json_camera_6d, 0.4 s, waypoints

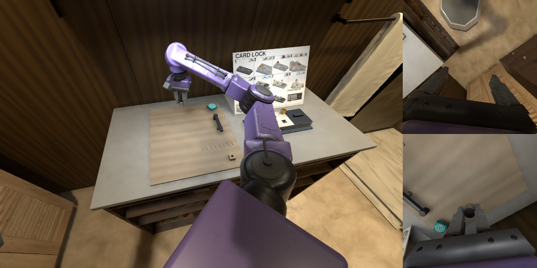R -95 -159 716, -1 64 77, -97 -18 14, 25. L -400 220 235, 0 65 76, -60 61 -52, 94. Base. Head -53 49. Camera 550, 0 -65 -76
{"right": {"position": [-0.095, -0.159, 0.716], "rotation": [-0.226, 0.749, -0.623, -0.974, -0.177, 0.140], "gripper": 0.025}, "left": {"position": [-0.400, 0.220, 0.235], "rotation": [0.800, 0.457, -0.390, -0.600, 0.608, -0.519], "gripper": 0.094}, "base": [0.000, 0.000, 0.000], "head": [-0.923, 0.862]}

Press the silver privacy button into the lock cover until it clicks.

{"right": {"position": [0.072, -0.137, 0.698], "rotation": [-0.160, 0.750, -0.642, -0.987, -0.123, 0.103], "gripper": 0.000}, "left": {"position": [-0.400, 0.220, 0.235], "rotation": [0.800, 0.458, -0.389, -0.600, 0.608, -0.520], "gripper": 0.094}, "base": [0.000, 0.000, 0.000], "head": [-0.923, 0.862]}
